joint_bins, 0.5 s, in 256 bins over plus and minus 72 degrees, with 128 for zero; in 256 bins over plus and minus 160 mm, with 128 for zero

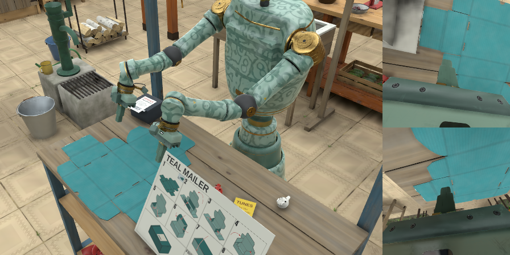R joints 63 7 -34 59 59 -104 -130, 673 -152 133, 37 4 -93, -12 99 -1, 0. L joints 57 -6 -10 61 33 -111 53, 667 152 134, 37 4 -93, 11 -99 0, 0. Torso joints 356. Base. Camera 1126 1000 1001, -46 -65 -61, -81 58 -1

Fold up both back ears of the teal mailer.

129 131 126 139 134 120 136 0 127 122 138 138 122 120 125 0 95 128 128 128
